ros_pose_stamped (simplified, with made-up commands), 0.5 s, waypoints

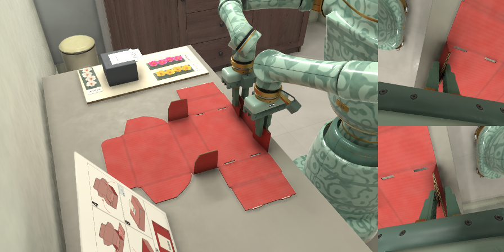R 522 -72 54, 1 1 -100, -100 3 -1, 18. L 528 73 53, 0 0 -100, 100 9 0, 9. Base. Camera 965 678 703, -26 -71 -66, -93 36 -3
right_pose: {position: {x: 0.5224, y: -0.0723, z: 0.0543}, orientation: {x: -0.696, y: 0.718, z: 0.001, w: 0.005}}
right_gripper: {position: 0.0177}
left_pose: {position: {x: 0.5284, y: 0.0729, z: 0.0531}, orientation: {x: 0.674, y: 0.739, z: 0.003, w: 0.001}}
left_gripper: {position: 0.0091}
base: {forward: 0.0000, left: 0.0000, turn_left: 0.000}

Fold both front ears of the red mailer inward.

right_pose: {position: {x: 0.5217, y: -0.0723, z: 0.0538}, orientation: {x: -0.695, y: 0.719, z: 0.001, w: 0.002}}
right_gripper: {position: 0.0071}
left_pose: {position: {x: 0.5295, y: 0.0726, z: 0.0534}, orientation: {x: 0.670, y: 0.742, z: 0.002, w: 0.000}}
left_gripper: {position: 0.0066}
base: {forward: 0.0001, left: -0.0002, turn_left: -0.001}
